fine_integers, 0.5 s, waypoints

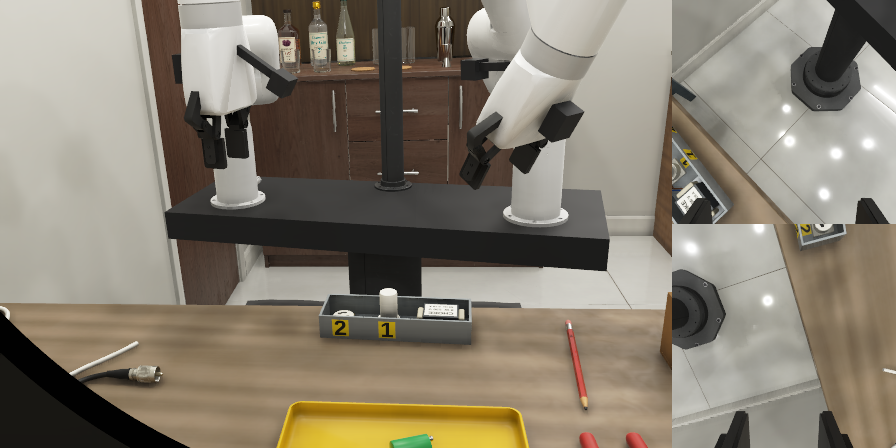R 605 -55 1011, 0 0 -100, 99 -11 0, 44. L 548 290 979, -28 -38 -88, -81 59 0, 84. Camera 1359 349 1203, -89 -30 -34, -30 95 -5
60493,-5471,101134,-23442,-20886,64,4422,54787,28995,97917,12236,-23912,3043,8399

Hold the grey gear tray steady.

67202,-4429,94047,-30373,-8017,27,4421,62405,30187,91954,16697,-18229,6913,8400
